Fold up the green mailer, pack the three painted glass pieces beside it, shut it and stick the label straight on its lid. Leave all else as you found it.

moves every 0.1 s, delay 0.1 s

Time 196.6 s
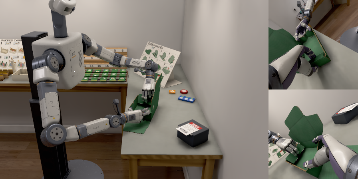C523 R507682587523525594597491479084t522498625i524598626m510598625r490541565l479540559e408665496 L520686633500600499524500597028t515473623i524431625m507429625r490459564l478461558e468642708

L503500504t500498500m499504499r500500499
L503500504
L503500504i499503500m500505499
Lt500499500i499504500m500505499
L503501503
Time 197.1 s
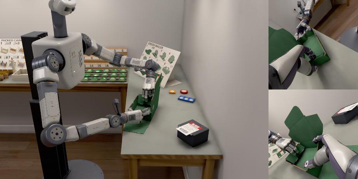C523 R507682587523524594597491479084t522498625i524598626m510598625r490541565l479540559e408665496 L520686634500600500524500597026t515471623i524430625m506429625r490459563l479460557e468642709

hold
hold
R502501500500500500500 L501501500
hold
hold
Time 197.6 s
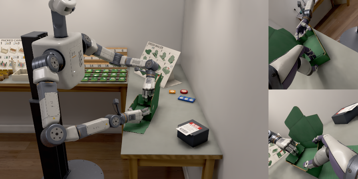C523 R507681587523525594597490479084t520498625i524598626m508597625r490541565l479540559e409665496 L520686634500600500524500597024t516471623i523432625m506431625r490459563l479460557e468642709

Lt500498500i500504499m500504499
hold
hold
Lt500499500m500504500
R500505500 L501501501t500499500i500504500
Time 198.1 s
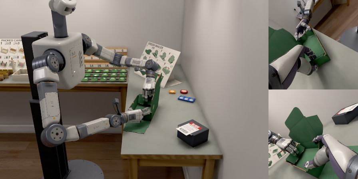C523 R507681587523524594597490479085t519498625i524598626m507597625r490541565l479540559e409665496 L520686634500600500524500597021t516469623i524433625m506432625r490459563l479460557e468642709

R500509499500500502500 L501502502m500504499
R500513499499500503500 L501502503
R500513498
hold
hold
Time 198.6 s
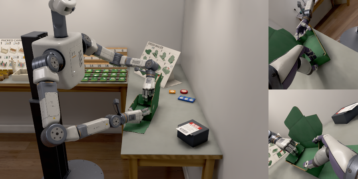C523 R507682586522525594597491479085t522498625i524598626m510598625r490541565l479540559e409664496 L520686634500600499524501597020t516468623i524433626m507432625r490459563l479460557e468642709

hold
hold
R500510500500501502500
hold
hold
hold
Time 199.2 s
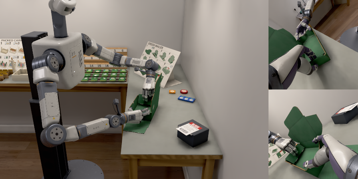C523 R507682587523525594597491479085t522498625i524598626m510598625r490541565l479540559e408665496 L520686634500600499524501597020t516468623i524433626m507432625r490459563l479460557e468642709

R501501500500500500500 L501501500
hold
hold
L501501501i499503499
hold
R501506500500500501500 L501501502
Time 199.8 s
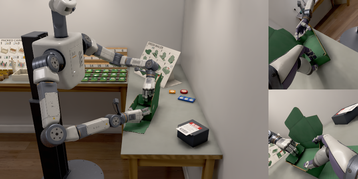C523 R507681587523525594597490479085t519498625i524598626m508598625r490541565l479540559e408665496 L520686634500600499524500597020t516469623i524434626m507433625r490459563l479460557e468642709

R501510500500500502500 L501502502
R500512500 L501502503
R500512499
R500511499499500502500
L502502502
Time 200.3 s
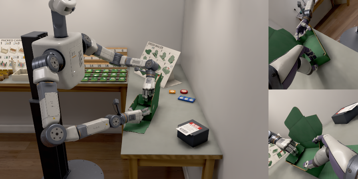C523 R507682587523524594597491479085t522498625i524598626m509598625r490541565l479540559e408665496 L520686634500600499524501597020t516468623i523434625m507433625r490459563l479460557e468642709

hold
hold
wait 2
R501501500500500500500 L501501500
hold
hold
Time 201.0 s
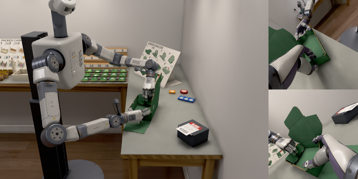C523 R507681587523525594597490479085t521498625i524598626m508598625r490541565l479540559e409665496 L520686634500600499524501597020t516468623i523433625m507433625r490459563l479460557e468642709

L501501501
hold
R501505500
R501509500500500502500 L501502502t500498499i500504499m500505499
R500512500499501502500
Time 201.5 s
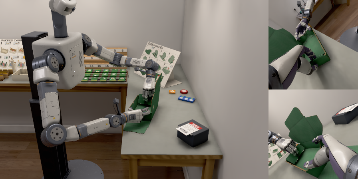C523 R507681587523524594597490479085t519498625i524598626m507598625r490541565l479540559e409665496 L520686634500600500524500597020t516469623i523434625m507433625r490459563l479460557e468642709

R500513499499501502500
Lt500499500
hold
hold
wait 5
L501505502502500500500
